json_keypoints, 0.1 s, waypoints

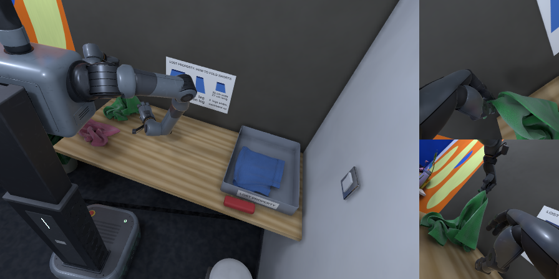R 492 -148 111, 60 37 -70, 60 37 71, 64, tips 17 6 124, 27 87 125, 6 87 124, -16 87 121. L 635 52 254, 18 -1 -98, -97 15 -17, 0, tips 16 -37 124, 24 -52 125, 6 -52 125, -13 -48 121. Base. Camera -496 -589 954, 73 2 -69, 15 -98 14
{"right": {"points": [419.9, -192.6, 195.8, 467.3, -163.4, 81.4, 517.6, -132.1, 141.3], "thumb": [17.3, 6.2, 123.6], "index": [27.2, 86.8, 124.7], "middle": [5.6, 87.0, 124.4], "ring": [-16.2, 87.0, 121.0]}, "left": {"points": [613.5, 53.0, 372.6, 624.8, 53.4, 252.7, 644.2, 50.4, 256.2], "thumb": [15.7, -36.9, 124.3], "index": [23.9, -52.1, 125.4], "middle": [5.6, -51.8, 125.4], "ring": [-12.6, -47.9, 120.7]}, "base": [0.0, 0.0, 0.000]}

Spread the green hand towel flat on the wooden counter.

{"right": {"points": [419.5, -199.8, 201.3, 466.3, -170.2, 86.7, 516.5, -138.0, 146.9], "thumb": [17.2, 6.6, 123.6], "index": [27.4, 86.4, 124.7], "middle": [5.6, 87.2, 124.5], "ring": [-16.4, 86.5, 121.0]}, "left": {"points": [602.5, 43.4, 408.2, 614.9, 43.3, 288.5, 634.3, 40.4, 292.2], "thumb": [23.3, -79.0, 101.5], "index": [22.0, -26.5, 112.5], "middle": [5.6, -38.5, 118.3], "ring": [-12.4, -47.9, 120.7]}}
